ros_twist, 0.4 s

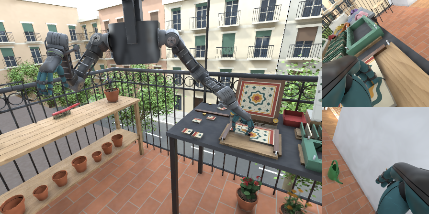R 557 -243 375, 0 0 -100, 100 0 0, 96, tips 15 -12 123, 21 106 124, 4 106 125, -13 107 122. L 378 628 54, -1 1 -100, -49 -87 0, 50, tips 14 -13 124, 24 -78 125, 6 -78 125, -10 -43 56. Base. Camera 1209 273 533, -93 -10 -36, -8 99 -6

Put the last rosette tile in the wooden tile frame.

right_twist: {linear: {x: 0.000, y: 0.000, z: 0.000}, angular: {x: 0.00, y: 0.00, z: 0.00}}
right_gripper: {position: 0.096}
right_thumb: {thumb_x: 0.000, thumb_y: 0.000, thumb_z: 0.000}
right_index: {index_x: 0.000, index_y: 0.000, index_z: 0.000}
right_middle: {middle_x: 0.000, middle_y: 0.000, middle_z: 0.000}
right_ring: {ring_x: 0.000, ring_y: 0.000, ring_z: 0.000}
left_twist: {linear: {x: -0.012, y: 0.009, z: -0.045}, angular: {x: 0.04, y: 0.00, z: -0.01}}
left_gripper: {position: 0.035}
left_thumb: {thumb_x: -0.003, thumb_y: -0.002, thumb_z: 0.000}
left_index: {index_x: 0.000, index_y: 0.000, index_z: 0.000}
left_middle: {middle_x: 0.000, middle_y: 0.000, middle_z: 0.000}
left_ring: {ring_x: 0.000, ring_y: 0.000, ring_z: 0.000}
cmd_vel: {linear: {x: 0.000, y: 0.000}, angular: {z: 0.000}}
